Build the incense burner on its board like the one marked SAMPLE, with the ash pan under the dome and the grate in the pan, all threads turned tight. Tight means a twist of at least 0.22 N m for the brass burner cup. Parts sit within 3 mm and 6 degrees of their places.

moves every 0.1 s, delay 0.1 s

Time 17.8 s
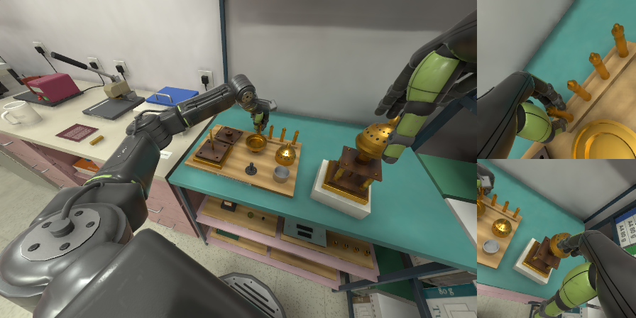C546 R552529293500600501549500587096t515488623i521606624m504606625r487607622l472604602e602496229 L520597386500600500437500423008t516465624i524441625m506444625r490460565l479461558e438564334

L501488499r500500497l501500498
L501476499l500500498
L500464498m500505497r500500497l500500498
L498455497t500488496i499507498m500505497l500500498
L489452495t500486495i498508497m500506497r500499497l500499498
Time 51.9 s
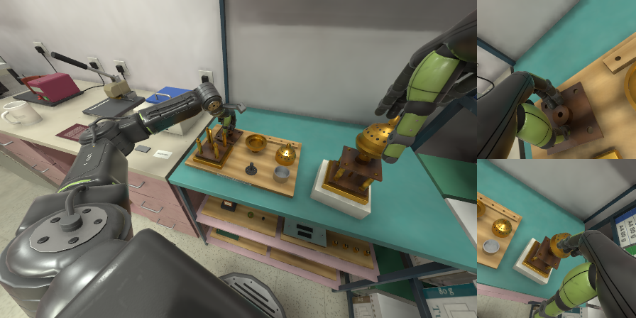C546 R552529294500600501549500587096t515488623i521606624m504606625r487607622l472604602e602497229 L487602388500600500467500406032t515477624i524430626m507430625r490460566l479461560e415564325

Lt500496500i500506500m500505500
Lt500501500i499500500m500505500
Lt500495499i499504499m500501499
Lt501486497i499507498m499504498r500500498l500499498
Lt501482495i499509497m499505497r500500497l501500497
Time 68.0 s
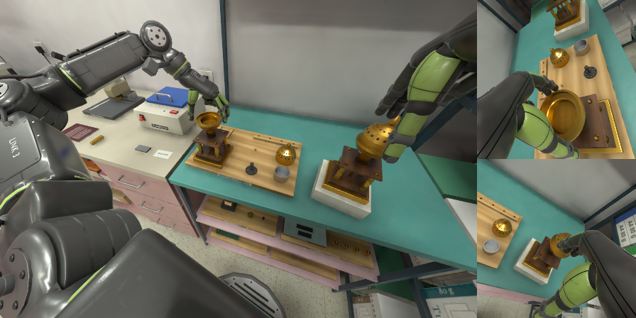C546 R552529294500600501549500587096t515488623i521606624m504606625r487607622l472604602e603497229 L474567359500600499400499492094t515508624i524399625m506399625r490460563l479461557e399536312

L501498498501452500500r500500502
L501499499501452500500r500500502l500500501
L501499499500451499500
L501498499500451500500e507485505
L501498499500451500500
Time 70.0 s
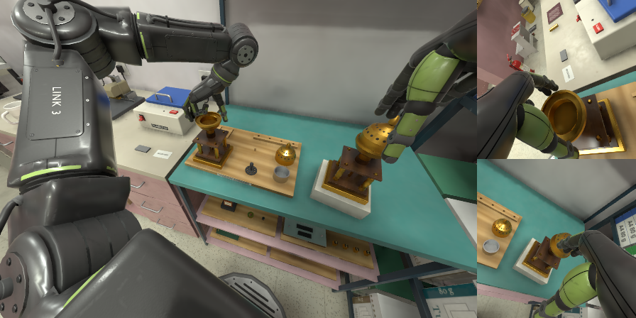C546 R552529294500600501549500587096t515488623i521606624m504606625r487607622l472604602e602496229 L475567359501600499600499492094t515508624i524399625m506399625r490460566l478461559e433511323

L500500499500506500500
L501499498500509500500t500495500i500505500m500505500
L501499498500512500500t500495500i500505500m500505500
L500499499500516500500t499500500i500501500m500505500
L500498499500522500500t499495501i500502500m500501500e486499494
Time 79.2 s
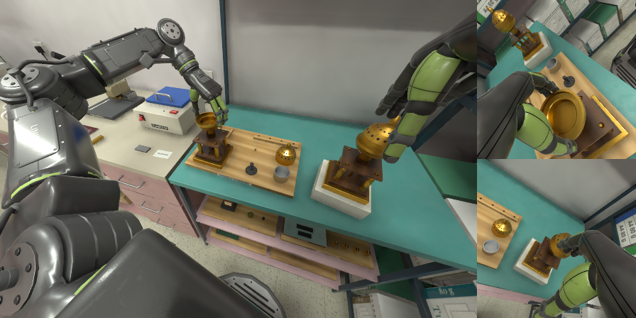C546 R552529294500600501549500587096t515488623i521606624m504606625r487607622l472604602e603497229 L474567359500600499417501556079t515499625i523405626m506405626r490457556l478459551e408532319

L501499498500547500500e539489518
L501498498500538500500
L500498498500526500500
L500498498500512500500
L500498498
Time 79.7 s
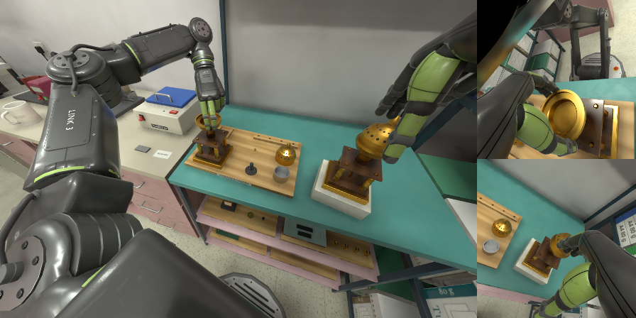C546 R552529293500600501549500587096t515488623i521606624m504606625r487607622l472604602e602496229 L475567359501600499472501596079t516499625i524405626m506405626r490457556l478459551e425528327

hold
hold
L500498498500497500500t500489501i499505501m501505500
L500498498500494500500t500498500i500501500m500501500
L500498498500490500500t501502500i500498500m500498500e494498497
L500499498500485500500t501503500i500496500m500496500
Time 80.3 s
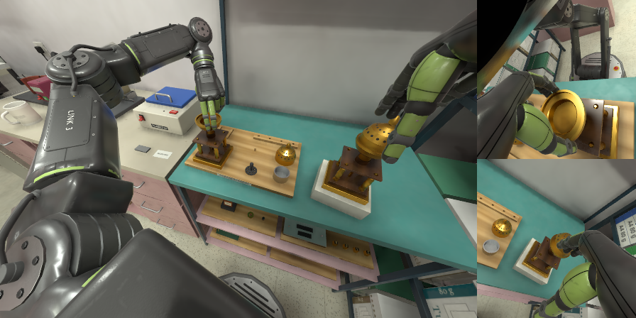C546 R552529293500600501549500587096t515488623i521606624m504606625r487607622l472604602e602496229 L475567359501600499469501595080t515500625i524405626m506405626r490457556l478459551e425528327

L500499498501477500500t501503500i500496500m500496500
L500499499501470500500i500499500
L500498499500462500500e470504484
L500499498500455500500t500502500i500499500m500499500r500500503l500501501
L500499498500452500500r500501504l501502505
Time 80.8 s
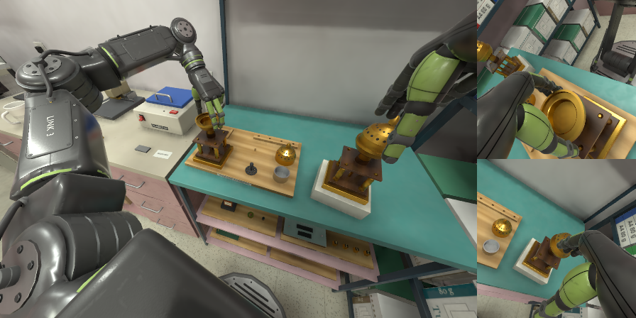C546 R552529293500600501549500587096t515488623i521606624m504606625r487607622l472604602e602497229 L474567359500600500427500568088t516504625i524402626m506401626r490457556l478459551e414529322

L500499498500451499500t500502500r500502507l501501504
L501498498500451499500r500501504e470513476
L501498499500451500500r499499503l500500502
L501498498501452500500r500500502
L501499498501452500500r500500502l500500502
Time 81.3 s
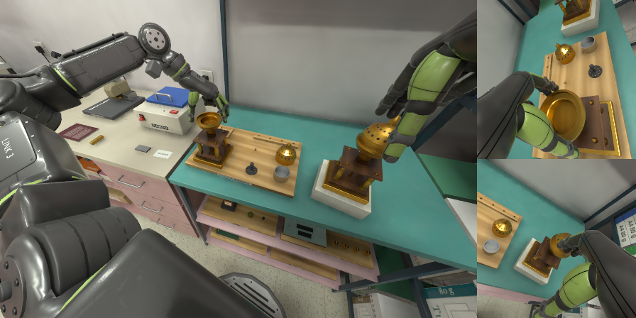C546 R552529294499600500549500587096t515488623i521606624m504606625r487607622l472604602e603497229 L475567359500600499402500482092t516507624i524400626m506400626r490459563l479460556e397536309

L501499498500452500500l500500502
L501499499500453500500r500500502
L500498499500453500500r500501501
L500498499500451500500r500501501l501500501
L501499499500451500500
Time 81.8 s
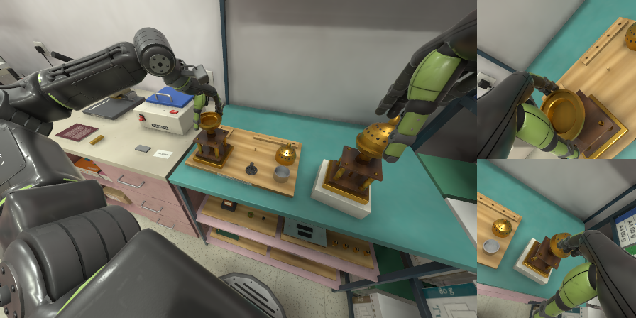C546 R552529294500600501549500587096t515488623i521606624m504606625r487607622l472604602e603497229 L474567359500600499453499412092t516507625i524400626m506400626r490459566l478460559e395536308

L501499500500451500500e530467517
L501499499500451501500
L501499499500451501500
L501499499499451501500e542468514
L500499499499451501500
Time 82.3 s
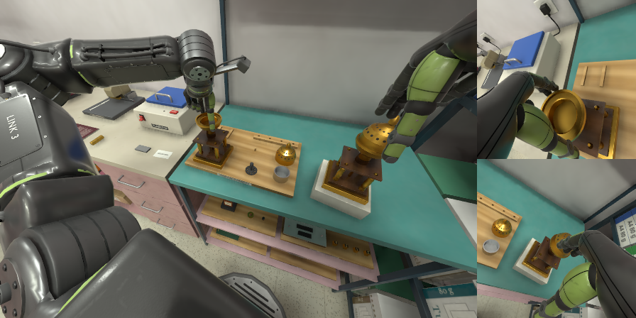C546 R552529294500600501549500587096t515488623i521606624m504606625r487607622l472604602e603497229 L475567359501600499543499410092t516507625i524400626m506400626r490460566l479460559e411521317

L500498499500451501500e540481511
L501499498500452500500
L501498498500460500500
L500499499500470500500e521495505
L500499499500482500500
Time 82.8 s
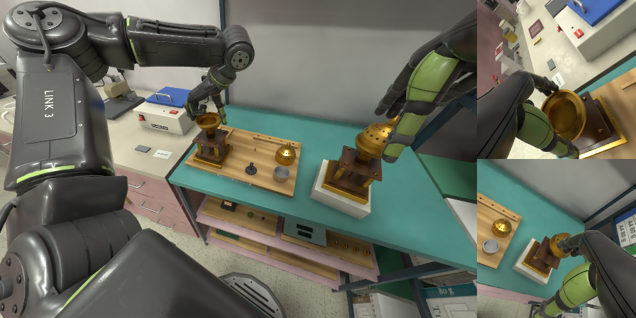C546 R552529294500600501549500587096t515488623i521606624m504606625r487607622l472604602e602496229 L475567359502600499597498476092t516507625i524400626m506400626r490460566l479460559e430512322

hold
hold
hold
hold
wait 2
L500500499
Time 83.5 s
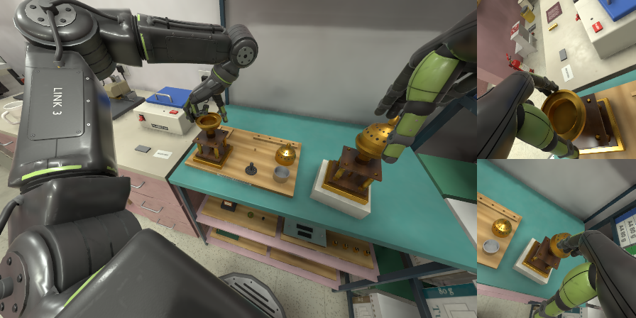C546 R552529294500600501549500587096t515488623i521606624m504606625r487607622l472604602e602496229 L475568359502600499600498492092t516507625i524400626m506400626r490460566l479460559e433511323

hold
hold
hold
L500498498500503500500t499495500i500503499m500503499
L500498498500506500500
L500498498500509500500i500503500m500504500
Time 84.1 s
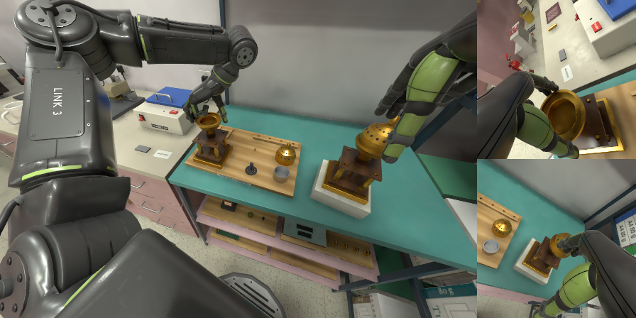C546 R552529294500600501549500587096t515488623i521606624m504606625r487607622l472604602e602497229 L475568359502600499599498490090t515506625i524401626m506401626r490460566l479460559e433511323

L500499499500511500500t500497500i500505500m500505500
L500499499500516500500t500496500m500505500
L500499498501523500500t500501500i500499500m501500500e487499494
L501499498501534500500t500493501i500501501m500502500r500500499
L500499498500544500500t500486501i500505501m500506500r500500497l500500497
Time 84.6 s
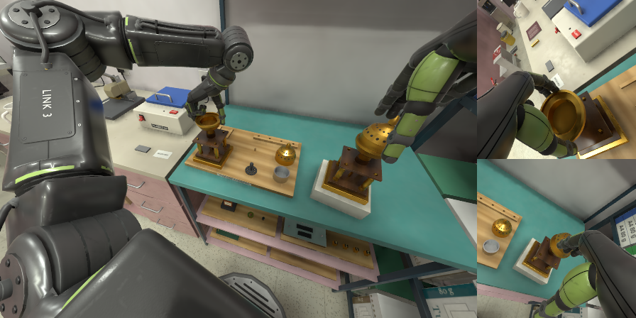C546 R552529294500600500549500587096t515488623i521606624m504606625r487607622l472604602e602497229 L475568359501600499593498463082t515502624i524405625m506405625r490460566l479460559e428511321

L500499499500549500500t500481501i499509501m500509500
L500499499500550500500r500500497e458521485
L501499499500550500500i499509501m500510500r500500497l501499498
L501499499500550500500l501499498e460539486
L500499498500550500500r500500497l500499498
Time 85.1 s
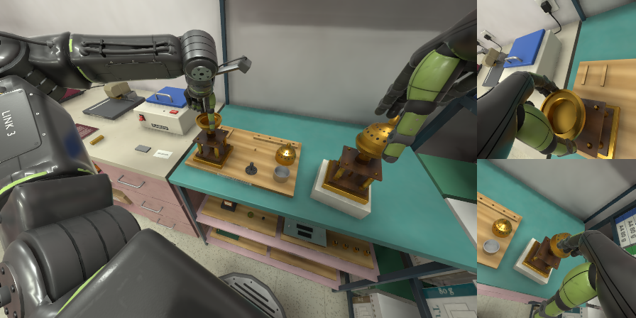C546 R552529294499600501549500587096t515488623i521606624m504606625r487607622l472604602e603497229 L475568359501600498527498404079t515500625i523405626m506406625r490460562l479460556e407521314

L500499498500549500500r500500497l500500498
L501499498500549500500
L501499499500548499500r500499498l500499498
L500499499500548499500
L500499499500548500500
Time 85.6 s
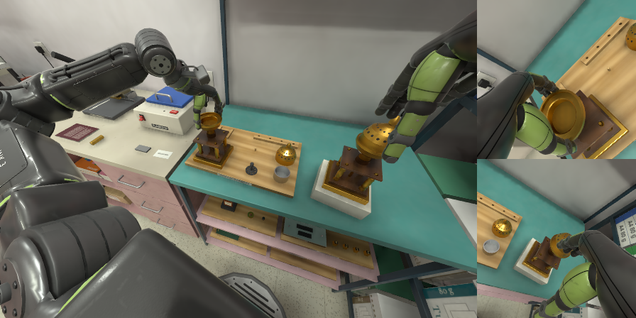C546 R552529294500600501549500587096t515488623i521606624m504606625r487607622l472604602e603497229 L475568359500600498439499421079t514500625i523406626m505406625r490460558l479459553e394539307

L500499499501548500500r499499499l500500499e507492506
L500499498501548500500
L500498498500548500500
L500499499500549500500r500499499
L501499499500550500500
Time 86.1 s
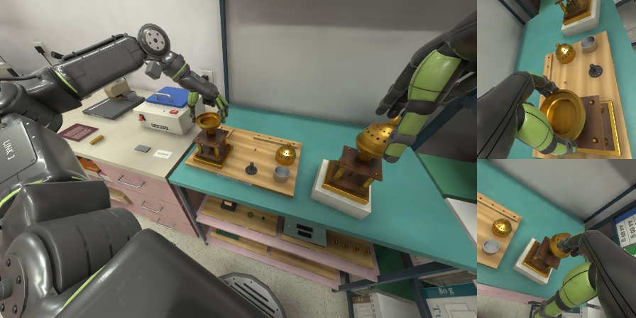C546 R552529294500600501549500587096t515488623i521606624m504606625r487607622l472604602e603497229 L474567359500600499400500500079t515500625i523406626m505406626r490458557l478458551e399535312

L500498498500551500500e537485525
L500498498500551500500
L501498498501550500500
L501498498501543500500e535491516
L500498498500533500500
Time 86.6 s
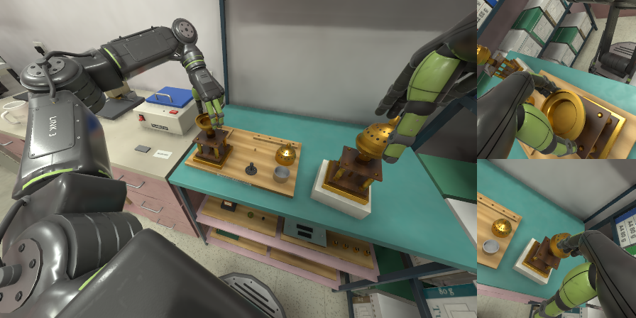C546 R552529293500600501549500587096t515488623i521606624m504606625r487607622l472604602e602496229 L474568359501600500443501582079t515500625i523406626m505406626r490458556l478458551e418529324

L500498498500520501500
L500498498500508501500
Lt499482500m501509499r500499499
hold
Lt499484500i500507500m501508499
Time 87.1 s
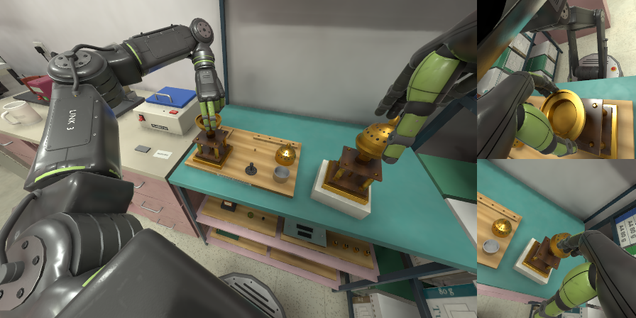C546 R552529293500600501549500587096t515488623i521606624m504606625r487607622l472604602e602496229 L474568359501600500473501596079t515500625i523406626m505406626r490457556l478458551e426528327

L501498498500498500500t500493501i500503500m500504500
L501498499500495500500t501500500i500499500m499500500r500501500
L500498499501490500500t501502500i499497500m499497500e494498497
L500498498501486500500t501504500i499495500m500495500
L500498498500480500500
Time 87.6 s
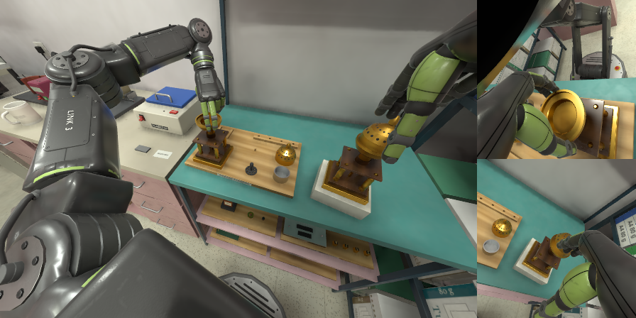C546 R552529293500600501549500587096t515488623i521606624m504606625r487607622l472604602e602496229 L475568359501600500466500594083t514502624i524404626m505405625r490458556l478458551e424527327

L500499499500473500500i500500501m500497500r500500501
L500499499500464500500t500502500i501500500m500498500r500500503l500501501e471504485
L500499499500456500500m501499500r500501503l501502505
L500499498500452500500i500498499m501499500r500502506l500501504
L500499498501452499500r500500504l500501503e464511475
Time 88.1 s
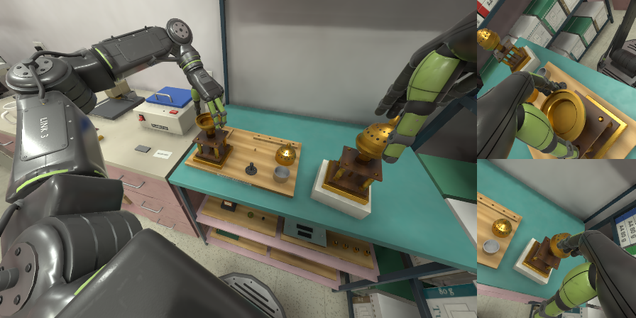C546 R552529294500600500549500587096t515488623i521606624m504606625r487607622l472604602e602497229 L474568359500600499419500558091t515507624i524401626m506400626r490458558l478460553e411530320

L500498498501452499500i500499500r500500503l500500502
L501498498500451500500r500500502
L501499498500451500500r500500502l501500502
L501499498500452500500r500500502
L501499498500452500500r500500502l500500502
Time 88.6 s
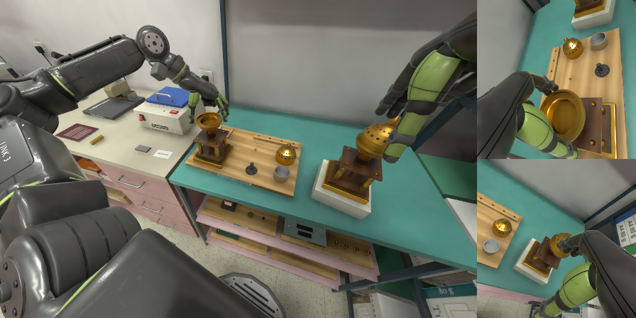C546 R552529294500600501549500587096t515488623i521606624m504606625r487607622l472604602e603497229 L474568359500600499405499470093t515507624i524399626m506399626r490459564l478460557e396537308

L501499499501453500500
L500498499501453500500
L501498499500452500500
L501499499500451500500l501501501
L501499499500451500500e527468516
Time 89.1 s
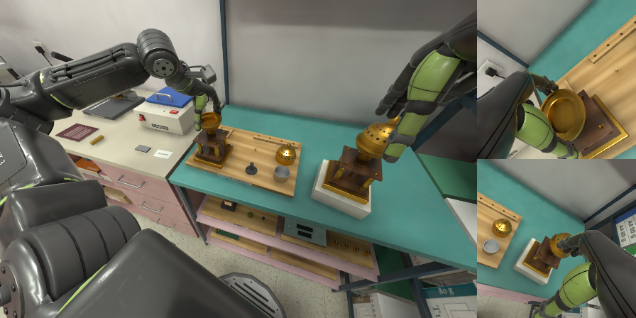C546 R552529294500600501549500587096t515488623i521606624m504606625r487607622l472604602e603497229 L475568359501600499465499406093t515507624i524399626m506399626r490459566l478460559e396535309

L501499499500451500500
L500499500500451501500
L500499499499451501500e542468516
L501499499499451501500e543470513
L501498499500451501500
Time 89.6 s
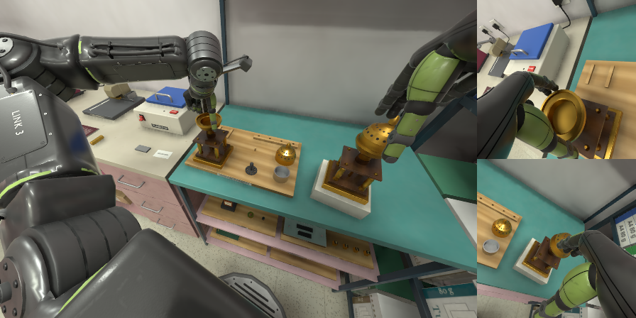C546 R552529294500600501549500587096t515488623i521606624m504606625r487607622l472604602e603497229 L474568359502600499554498416093t515507624i524399626m506399626r490459566l479461560e414519317

L501499498500451500500e538488511
L501499498500457500500
L500498498500466500500e523495506
L500498499500479500500
L500499499500491500500
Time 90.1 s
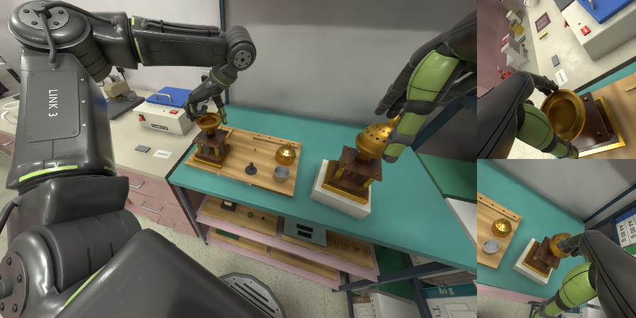C546 R552529294500600500549500587096t515488623i521606624m504606625r487607622l472604602e602496229 L475568359501600499599498484093t515507624i524399626m506399626r490459566l479461560e431512323

hold
hold
L500498499500501500500t500499500i500501500m500501500
L500498499500504500500t500495500i500504500m500504500
L500499498500506500500i500504500
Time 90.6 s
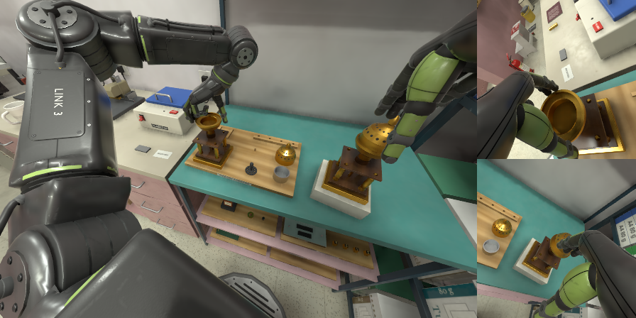C546 R552529294500600501549500587096t515488623i521606624m504606625r487607622l472604602e602496229 L475568359501600499600499492092t515506624i524400626m506399626r490459566l479461560e433512323

L500499498500509500500t500496500i500504500m500505500
L501498499500512500500t500496500i500504500m500505500e495498497
L500498499500516500500t500498500i500504500m500505500
L500499499500522500500t500497500i500501500m500501500
L501499499500534500500t500489501i500503501m500504500r500500498l500499498
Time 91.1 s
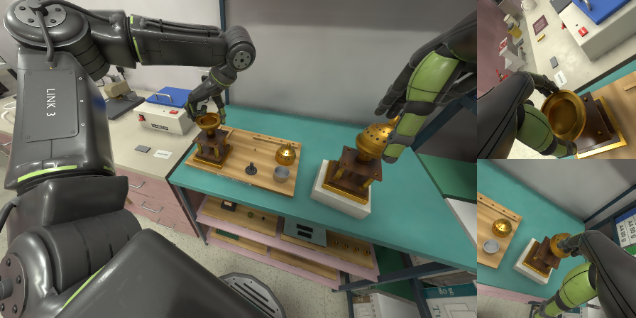C546 R552529294500600501549500587096t515488623i521606624m504606625r487607622l472604602e602497229 L474568359501600499596498472082t515502624i524405625m506405625r490459566l479461560e430511322

L501499498500544500500t500482501i500506501m500507500r500500497l500500497e467507489
L500499498500549500500t501482501i500508501m500509500l501500497
L500499498500550500500t501482501i499510501m500510500r500500497l501500497
L500499499500550499500r500500497
L501499499500550499500l500500498
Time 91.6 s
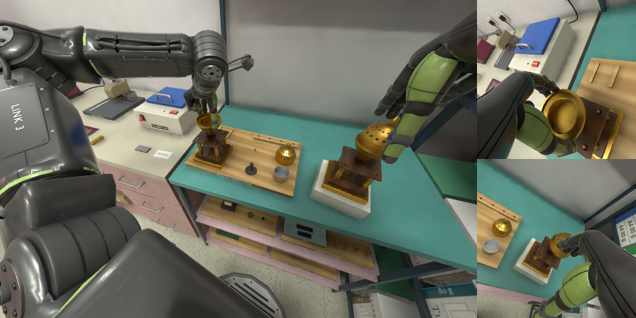C546 R552530294499600501549500587096t515488623i521606624m504606625r487607622l472604602e603497229 L475568359501600498545498411079t515499625i524405626m506405625r490459562l479461556e412519316

L501499498500550500500t501482500r500500497l500500498
L501499498501550500500
L500499498500549500500r500499497l500499498
L500499498500548500500
L501499499500548500500
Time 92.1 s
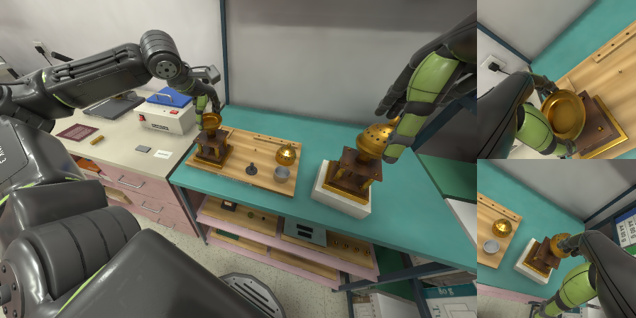C546 R552530294500600501549500587096t515488623i521606624m504606625r487607622l472604602e603497229 L475568359500600498454499411079t515499625i523405626m505405626r491459558l479460553e395537308

L500499499500548500500m501510499r499499499l500499499
L500499499500547500500
L501499498500547500500e512489511
L501499498500549500500r500499499l500499499
L500499498500550500500
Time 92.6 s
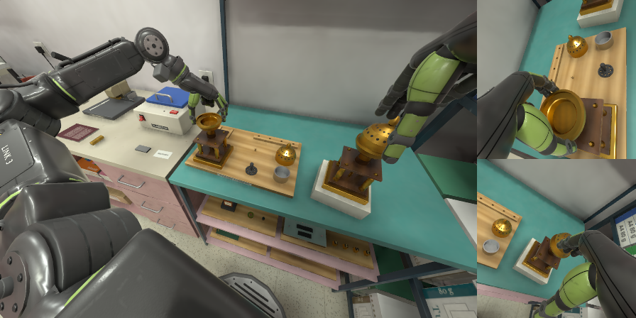C546 R552530294500600501549500587096t515488623i521606624m504606625r487607622l472604602e603497229 L475568359500600499402500482079t515499625i523406626m506406625r490458557l478459552e397537310

L500499498500550500500e531485523
L500498499501550500500
L500498498501550500500
L500499498500550500500e540490521
L500499499500543500500
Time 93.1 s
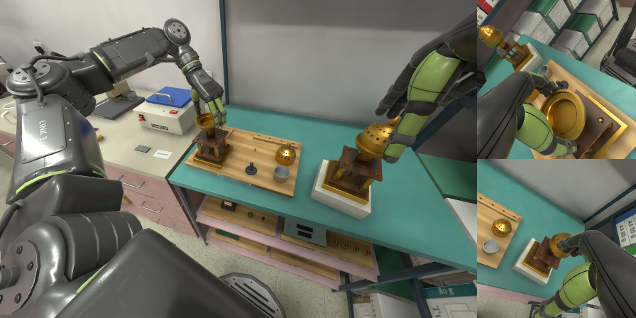C546 R552529293500600501549500587096t515488623i521606624m504606625r487607622l472604602e602497229 L474568359500600500428500570079t515499624i523405626m506406625r490457556l478458551e414530322

L500498498500534500500e528492511
L500498498500521500500
hold
hold
L500498498500497501500t500484501i500508501m501508500
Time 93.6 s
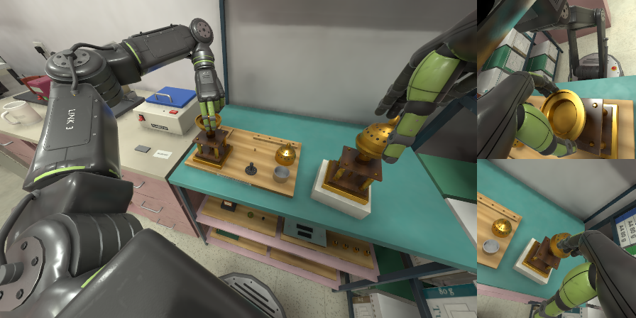C546 R552529293500600500549500587096t515488623i521606624m504606625r487607622l472604602e602496229 L474568359501600500473501596079t515500624i523406626m506406625r490457556l478458551e425527327

L500498499500493501500t500493500i500504500m500504500
L500498499500489500500t501500500i500499500m500499500
L500498498500485500500t501503500i499497500m500498500
L500499498500478500500t501504501i499497501m500496500
L500499499500470500500t501506500i500495500m500495500r500502502l500501501e477502489
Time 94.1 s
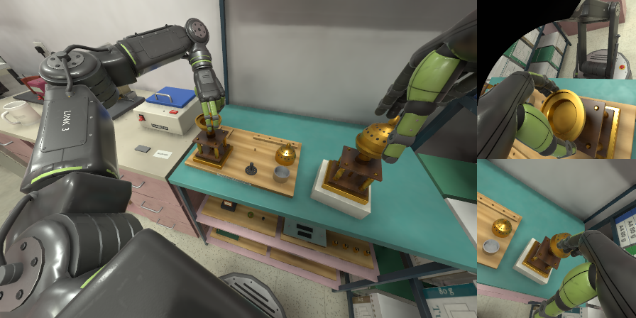C546 R552529293500600501549500587096t515488623i521606624m504606625r487607622l472604602e602496229 L474568359500600500458500591083t514502624i524404626m506404625r490457556l478458551e422528326

L500499499501461500500i500498500r500502506l501502505
L500498498501455500500r500500505l500501504
L500498498500452499500r500500503l501502504e463510476
L501499498500451499500i500499499r500500502l501502503
L501499498501452499500r500500502l501501503
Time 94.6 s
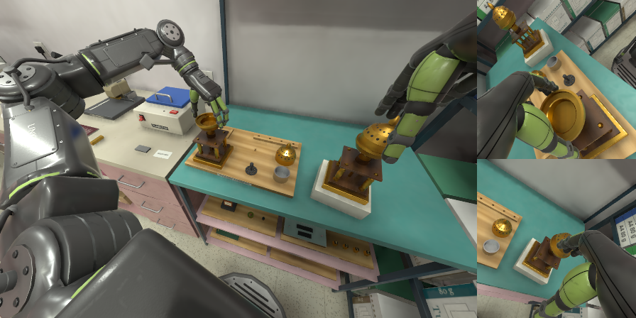C546 R552529293500600501549500587096t515488623i521606624m504606625r487607622l472604602e603497229 L474568359500600499407500537093t515507624i523400626m506399625r490459561l478460555e406531317

L501499498501452500500r500500502
L501498498500452500500r500500502
L501498498500453499500r500500502l500500501
L501498498500454499500l500500501
L500499499500454500500r500501501
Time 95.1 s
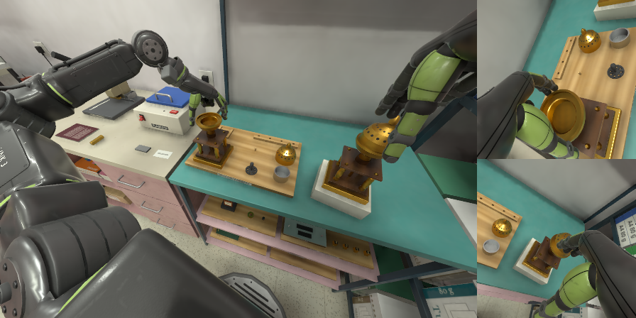C546 R552529294500600501549500587096t515488623i521606624m504606625r487607622l472604602e603497229 L475568359500600499414500449094t515507624i523399625m506399625r490459565l479461559e394539307

L500499499500453501500r500501501
L501499499500451500500
L501499499500451500500e522471514
L501499499500451501500
L501498499500451501500
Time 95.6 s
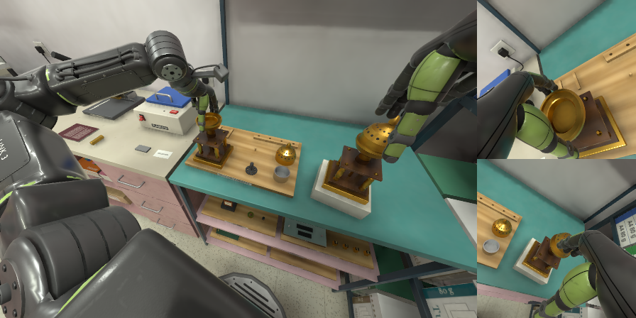C546 R552529294500600501549500587096t515488623i521606624m504606625r487607622l472604602e603497229 L475568359501600499487499401094t515507624i523399625m506399625r490460566l479461559e399532310

L501499499500451500500e538468517
L500499499499451501500e542467514
L500499499499451501500
L501499499500451501500e541482513
L501499499500452500500
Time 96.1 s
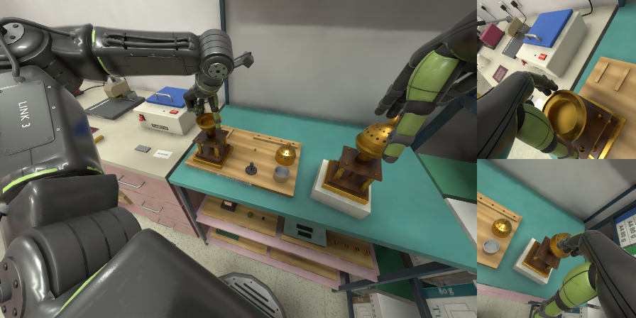C546 R552529294500600501549500587096t515488623i521606624m504606625r487607622l472604602e602497229 L474568359502600499572498431094t515507624i523399625m506399625r490460566l479461559e419516319

L501498499500459500500
L500499498500468500500e522494504
L500499498500481500500
hold
hold
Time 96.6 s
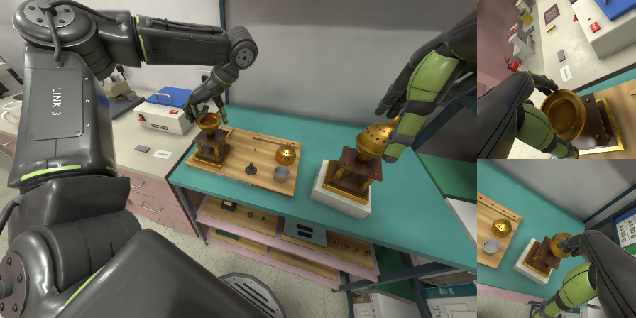C546 R552529294500600500549500587096t515488623i521606624m504606625r487607622l472604602e602496229 L475568359502600499600498491094t515507624i523399625m506399625r490460566l479461559e433511323

L500499499500500500500
Lt500496500i500505500m500503500
L500498499500503500500t500494500i500506500m500505500
L500498499500506500500i500506500m500505500
L500498498500508500500t500495500i500506500m500505500
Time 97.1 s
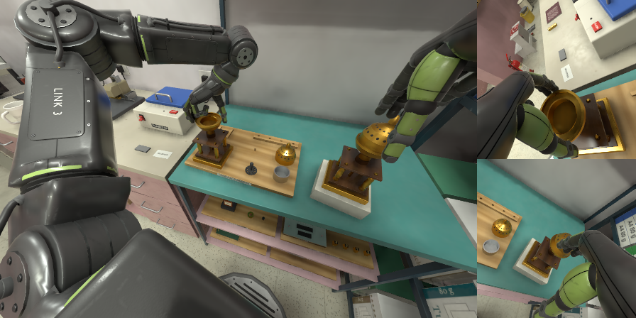C546 R552529294500600501549500587096t515488623i521606624m504606625r487607622l472604602e602496229 L475568359501600499600498490086t515504624i523404625m506402625r490460566l479461559e433511323

L500499498500510500500t500494500i500501500m500505500
L500499499500515500500t499499500m500505500
L501499499500521500500t499494501i500505501m500502500
L501499498500532500500t499487501i500509501m500504500r500499498l500499498e480500492
L500499498500543500500t500480501i500512501m500508500r500500497l501500497
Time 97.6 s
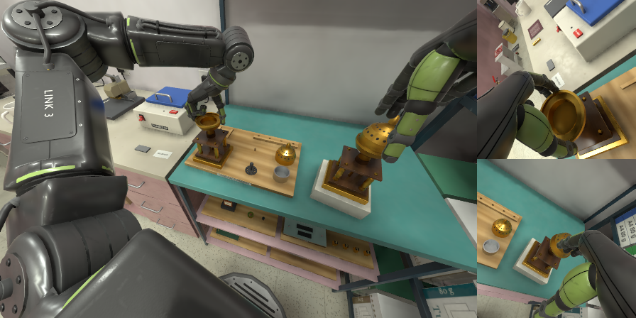C546 R552529294500600501549500587096t515488623i521606624m504606625r487607622l472604602e602496229 L475568359501600499594498465081t515501624i523405625m506406625r490460566l479461559e428512322

L500499498501548500500m500509500r500500497l501500497
L500499498501550500500r500500497l501499498
L500499498500550500500i499512501r500500497l500500498
L500499498500550500500r500500497l500500498
L500499498500550499500r500500497l500500498
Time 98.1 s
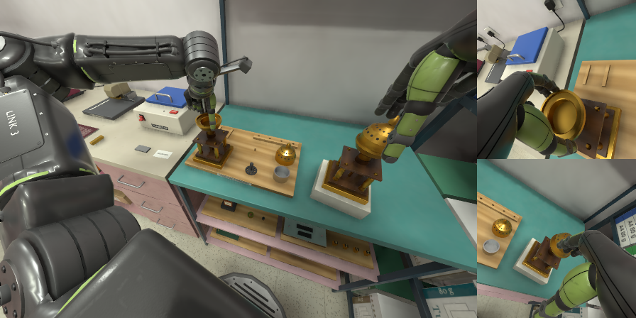C546 R552529294500600501549500587096t515488623i521606624m504606625r487607622l472604602e603497229 L475568359500600499531498405079t516500625i524406625m506406625r490460561l479460555e408522315

L500499498500550499500
L500499499500549500500r500499497l500499498
L500499499500548500500
L500499499500548499500
L500499499499547499500t501481500r499499499l500499499
